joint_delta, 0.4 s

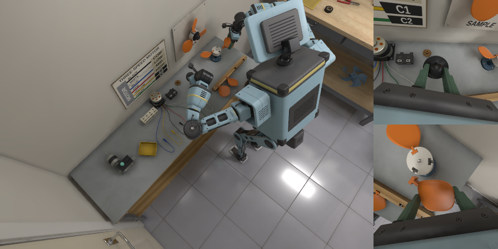R joints 129 27 -107 93 -80 67 8, 553 -90 126, 15 17 -98, 82 -57 3, 76. L joints 88 78 -54 137 -118 77 55, 466 323 183, 65 -5 -76, -7 -100 0, 32. Torso joints 431. Base. Camera -203 843 1406, 32 -22 -92, -62 -78 -3

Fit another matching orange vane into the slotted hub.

R410392588207556582023495 L500501500501500499500468 B500500500
